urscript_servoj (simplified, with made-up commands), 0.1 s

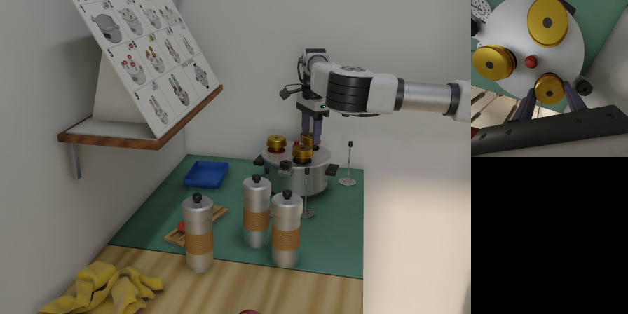R joints -21 94 92 94 86 88 -114, 729 -239 144, 0 0 -100, 66 -75 0, 52. Torso joints 670. Base. Camera 466 1092 633, 33 -86 -38, -94 -35 -1
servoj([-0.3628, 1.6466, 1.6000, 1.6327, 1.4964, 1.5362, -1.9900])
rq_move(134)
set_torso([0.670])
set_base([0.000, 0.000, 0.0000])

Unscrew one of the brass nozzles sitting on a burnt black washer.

servoj([-0.3692, 1.6574, 1.6027, 1.6413, 1.4859, 1.5242, -2.5506])
rq_move(157)
set_torso([0.667])
